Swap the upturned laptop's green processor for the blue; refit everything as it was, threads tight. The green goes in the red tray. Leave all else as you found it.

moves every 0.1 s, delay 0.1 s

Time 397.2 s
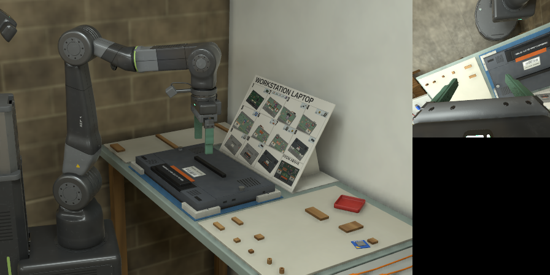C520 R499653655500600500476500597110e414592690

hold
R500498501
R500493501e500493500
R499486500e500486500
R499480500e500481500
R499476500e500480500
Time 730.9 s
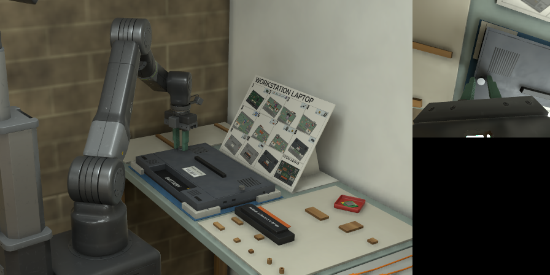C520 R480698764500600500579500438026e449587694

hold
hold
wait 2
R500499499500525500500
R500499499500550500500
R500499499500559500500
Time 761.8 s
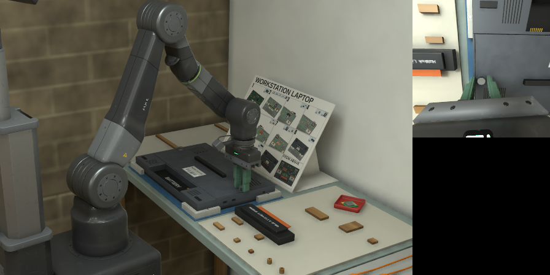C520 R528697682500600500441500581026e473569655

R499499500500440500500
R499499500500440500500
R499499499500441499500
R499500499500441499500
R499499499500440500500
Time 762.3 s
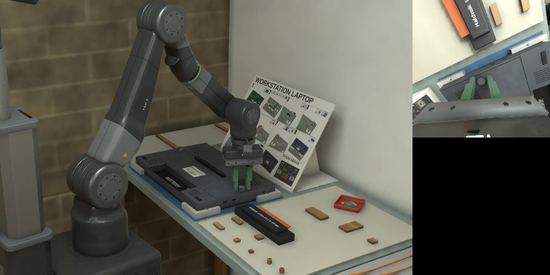C520 R528697682500600500404500472026e473569655

R499499500500440500500
R499499500500440500500
R499500499500440500500
R500500499500440500500
R500499499500444500473
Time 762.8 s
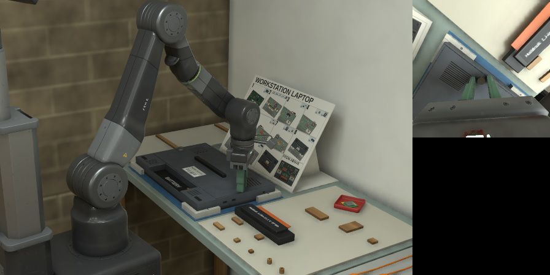C520 R528698682500600500484500401026e473569655

R499499499500465500500
R499499499501487500500
hold
hold
hold
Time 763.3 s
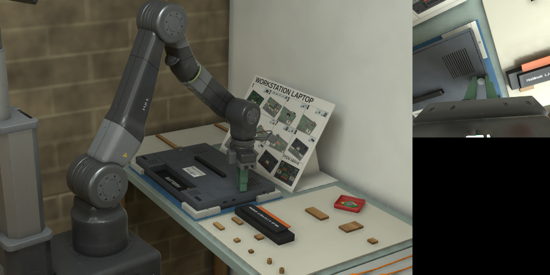C520 R528697682500600501527501404017e473569655

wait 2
R499500499499525500500
R499500499499550500500
R499500499500559500500
R499500499500560500500
R499500499500560500500
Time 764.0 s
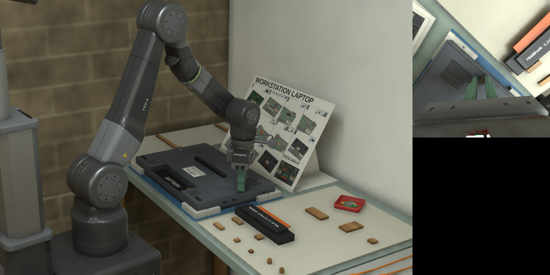C520 R528698682500600500469500405016e473569655

R499500499500560500500
R499500499500560500500
R499500499500560500500
R499500499500560500500
R499500499500560500500
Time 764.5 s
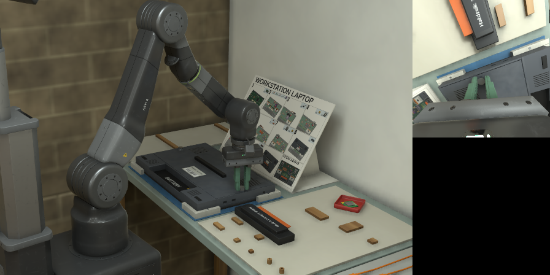C520 R528698682500600500401500486016e473569655

R499500499500560500500
R499500499500560500500
R499500499500560500500
R499500499501560500500
R499500499501560500500
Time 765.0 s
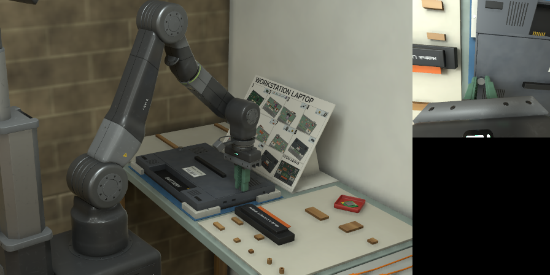C520 R528698682500600500445500583016e473569655

R499500499500560500500
R499500499500560500500
R499500499501560500500
R499500499501560500500
R499500499500560500500
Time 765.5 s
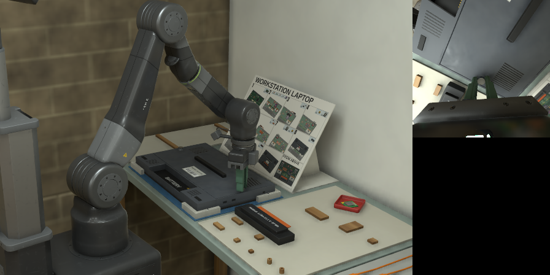C520 R528698682500600500541500591016e473569655

R499500499500560500500
R499500499500560500500
R499500499500560500500
R499500499500556500510
R499500499500535500500
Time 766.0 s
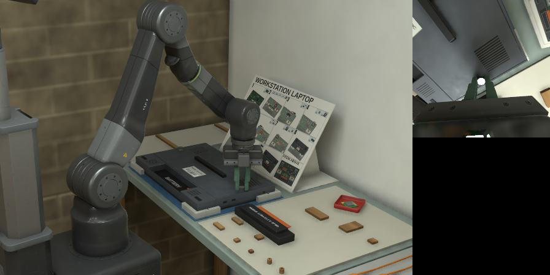C520 R528698682500600500600500503016e473569655

R499500499500513500500
hold
hold
hold
R500499500501495500500
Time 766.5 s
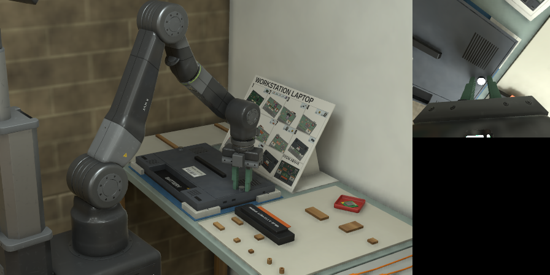C520 R528698682500600500592500461026e473570655

R500499500501475500500
R499499499500453500500
R499499499500442499500
R499499500500440500500
R499499500500440500500
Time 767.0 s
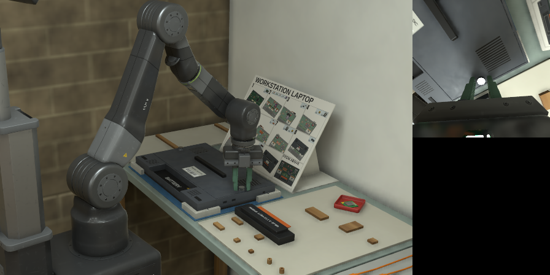C520 R528698682500600500598500519026e473569655

R499499500500440500500
R499499499500440500500
R499499499500440500500
R500500499500440500500
R499500499500440500500
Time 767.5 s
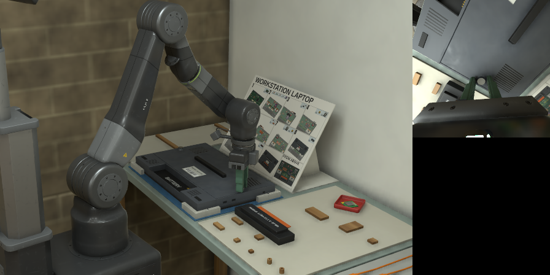C520 R528698682500600500526500597026e473569655

R499499499500440500500
R499499500500440500500
R500499500500441500500
R499500499500440500500
R499500499500440500500
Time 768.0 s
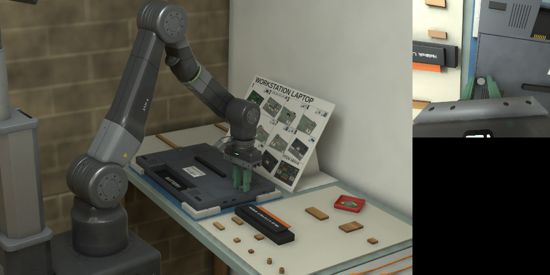C520 R528698682500600500425500566026e473570655

R499499499500440500500
R499499499500440500500
R499499499501440500500
R500499500501440500500
R500499500500440499500
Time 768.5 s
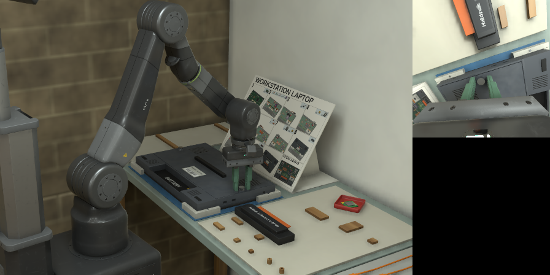C520 R528698682499600500408499460026e473570655

R499500499500440499500
R499500499500440500500
R499499499500441500500
R499499500500445500473
R499499500500465500500
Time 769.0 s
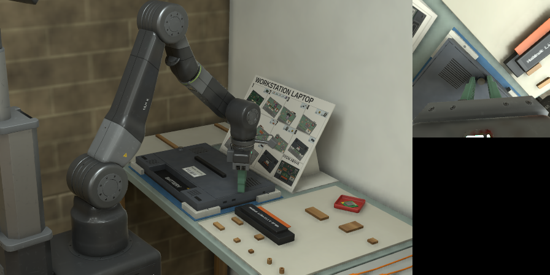C520 R528698682500600500484500401026e473570655

R499499499500487500500
hold
hold
hold
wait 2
R499499499501525500500
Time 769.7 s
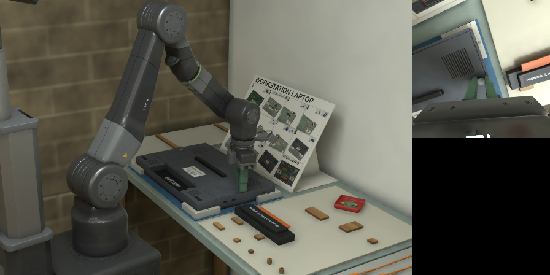C520 R528698682500600500526500404016e473570655

R499499499501550500500
R499499499500559500500
R499499499500559500500
R499499499500560500500
R499499499500560500500
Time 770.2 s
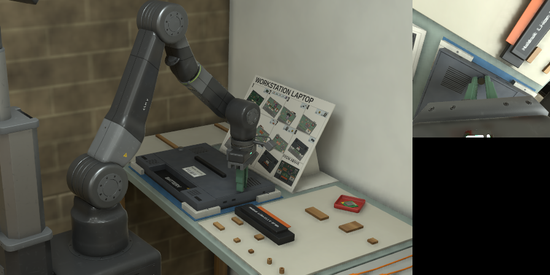C520 R528698682500600500449500414016e473569655

R499499499500560500500
R499499499500560500500
R499499499500560500500
R499499499500560500500
R499499499500560500500
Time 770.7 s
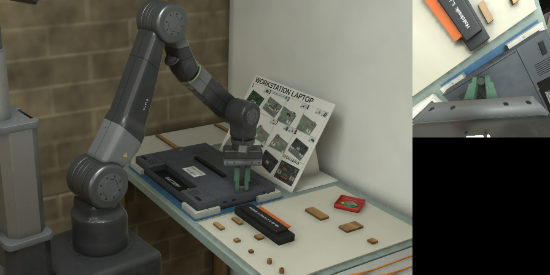C520 R528698682500600500400500509016e473569655

R499499499500560500500
R499498499500560501500
R499498499500560501500
R499498499500560500500
R499498499500560500500
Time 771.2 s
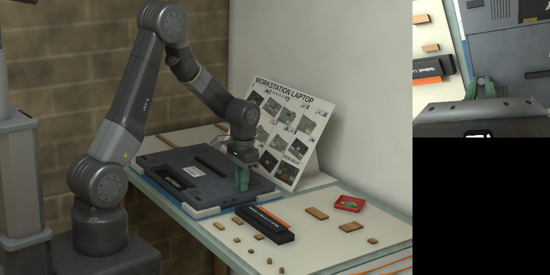C520 R528698682500600500464500593016e473570655

R499497499500560500500
R499497499500560500500
R499498499500560500500
R499498499500561500500
R499498499500561500500
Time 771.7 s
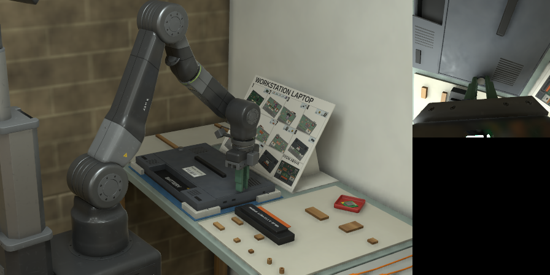C520 R528698682500600500559500580016e473570655

R499498499500561500500
R499498499500561500500
R499498500500557500500
R499498500500536500500
R499499500500513500500
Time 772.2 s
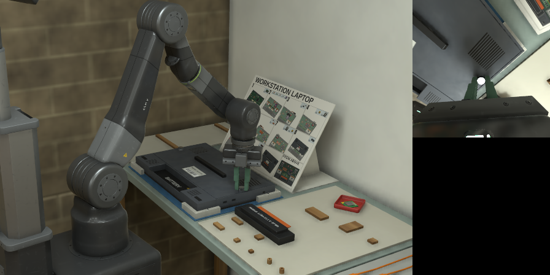C520 R528698682500600500598500482017e473569655

hold
hold
R499499499500501500510
hold
hold
hold
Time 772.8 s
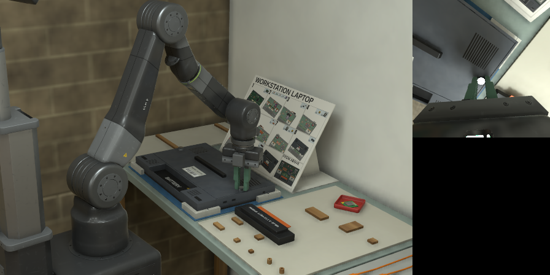C520 R528698682500600500592500462024e473569655

hold
R500499500
hold
hold
hold
R500489497500499499500
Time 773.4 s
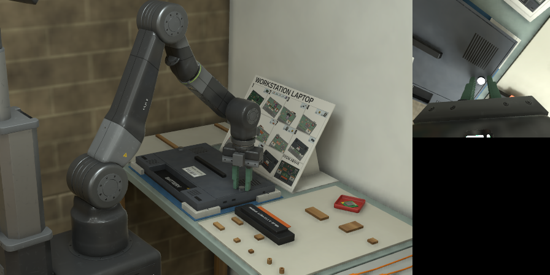C520 R528697682500600500592500461026e473569655

R501480493500496499531
R505479480500488500500
R510485466500479501500
R513491456500472500500
R514495451500469500500
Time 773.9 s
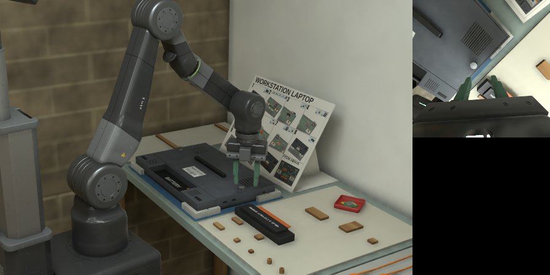C520 R531689671500600500599500484056e470566648

R514498450500469500500
R514500451500470500500
R512501457499473499500
R510503465499477499500
R507504475499484500500
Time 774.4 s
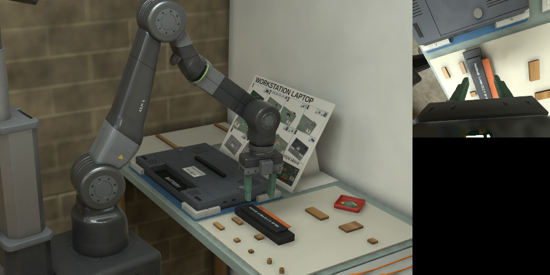C520 R539689646500600500593500537057e473565637

R504504483500489500500
R502504491500493500500
R500504495
R500502498499499500500
hold
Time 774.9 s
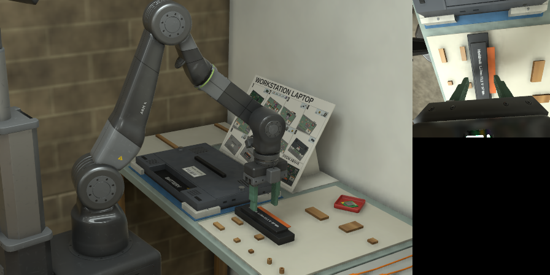C520 R541692640500600500586500550057e477566635

hold
hold
R499506500
R499513500
R499516500
R499514500
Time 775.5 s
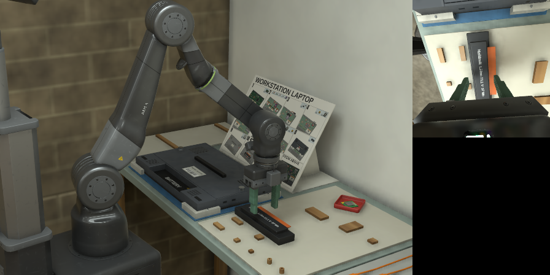C520 R541694640500600500586500551057e479567636

R499510500
R499507500
R499504500
R499502500
R499501500
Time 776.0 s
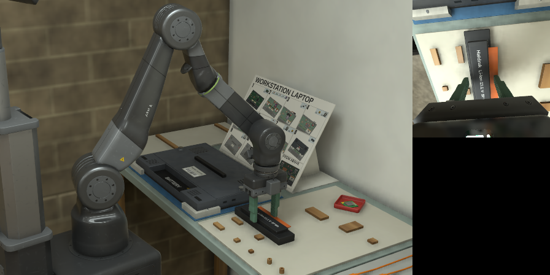C520 R541700640499600500586501551057e483569637

hold
hold
R499499500500500499460
R499499500500500499460
R499499500500500500460
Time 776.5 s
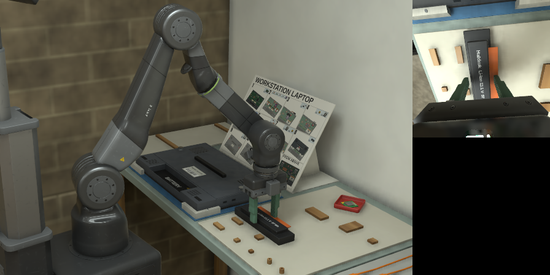C520 R541700640500600500586500551057e483569637

R499499500500500500460
R499500500500500500461
hold
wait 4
R498488500
R497475502
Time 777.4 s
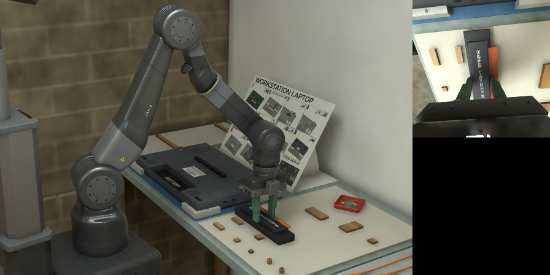C520 R541700640500600500586500551039e483569637

R489466510
R479464520
R470472529
R464483536
R461492539
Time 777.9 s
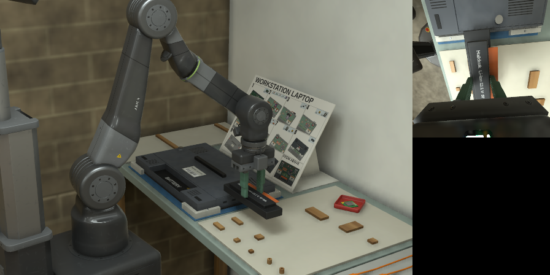C520 R531685650500600499586500551039e468562636

R460496540
R460498540
R460499540
R460499539
R460499539
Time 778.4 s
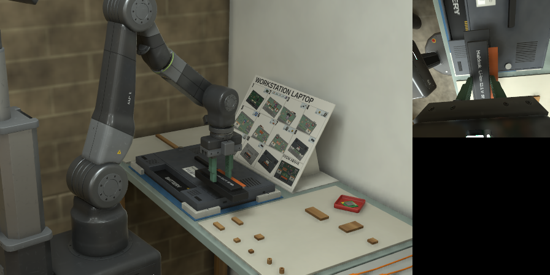C520 R510684671500600499586500551039e454559639

R460498540
R460498540
R460499540
R461499539
R465500536
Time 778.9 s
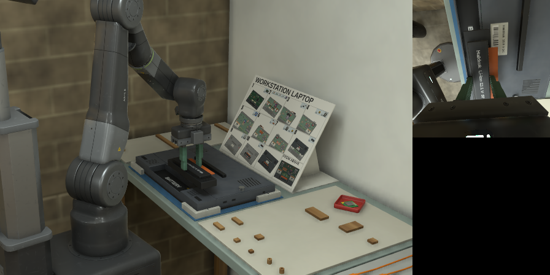C520 R491684691500600499586500550039e446559644

R469502531
R478504523
R486505515
R493506507
R497505502
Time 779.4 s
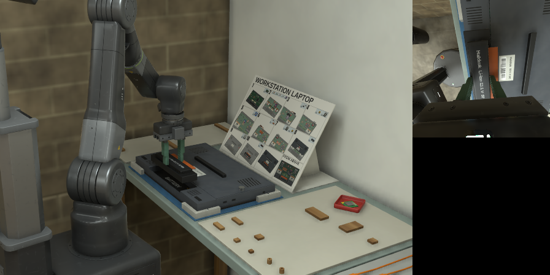C520 R476687706500600499586500551039e443561652

hold
R500499499
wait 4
R501499498
hold
hold
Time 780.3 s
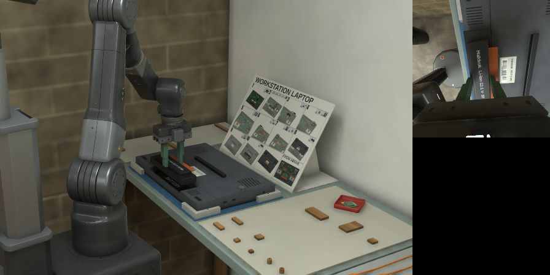C520 R476688706500600500586500551039e443561653

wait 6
R500505500
R499512500
R499515499
R500512499
R500509499
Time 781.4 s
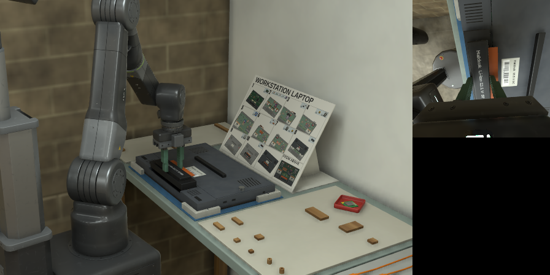C520 R476693706500600500586500551039e444563657

R500506499
R500503499
R500501499
hold
hold
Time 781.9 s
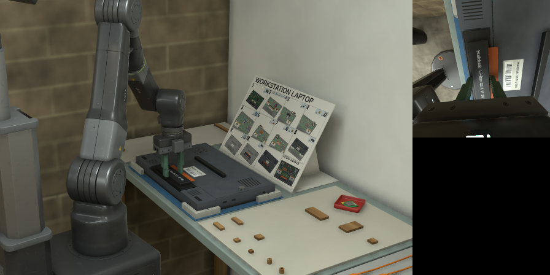C520 R476697706500600500586500551039e445564660

R500503499
R500506499
R500509499
R500511499
hold
R500510499
R500506499
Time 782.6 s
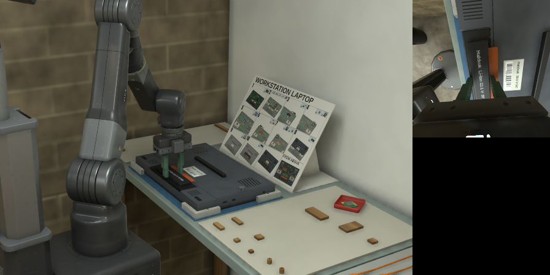C520 R476697706500600500586500551039e445564661

R500502499
R500499499
R500497499
R500496499
R500495499
hold
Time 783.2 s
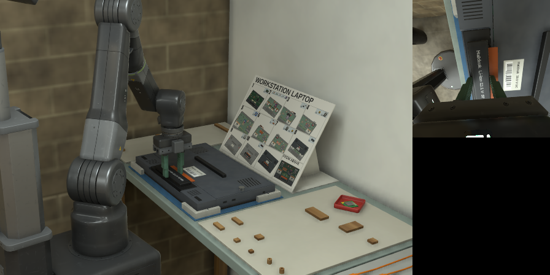C520 R476697706500600500586500551039e445564660

hold
R500496499500500500517
hold
hold
hold
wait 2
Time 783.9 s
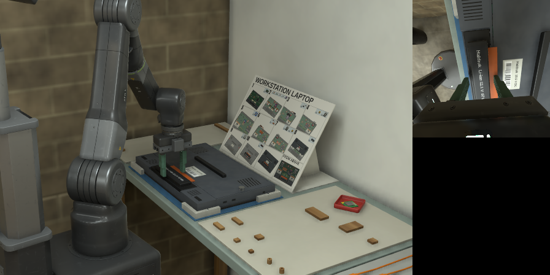C520 R476696706500600500586500551056e445564660

hold
R500490499
R500478499
R499467498
R499460498500500500523
R498454498
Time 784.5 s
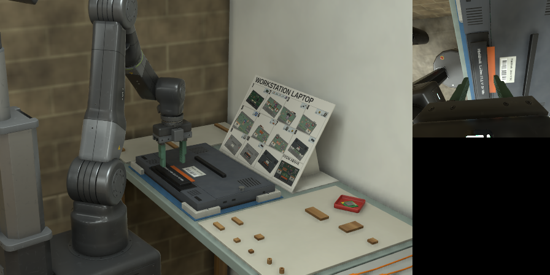C520 R476686706500600500586500551056e443561653

R497453497
R494459496
R491470494
R489484493
R489496493
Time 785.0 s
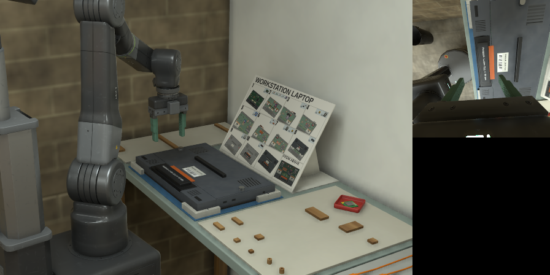C520 R473665704500600500586500551079e437557636

R492502494
R495503496
hold
hold
R500500500
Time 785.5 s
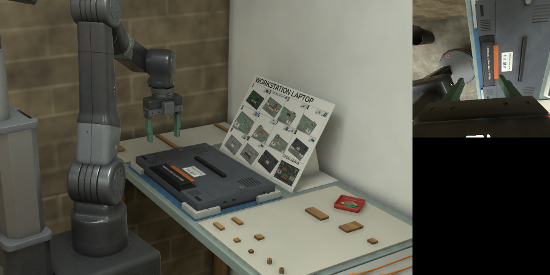C520 R470666702500600500586500551079e436556633

hold
hold
hold
hold
hold
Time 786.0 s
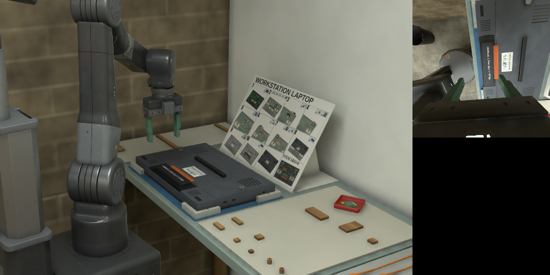C520 R469666702500600500586500551079e436556633

hold
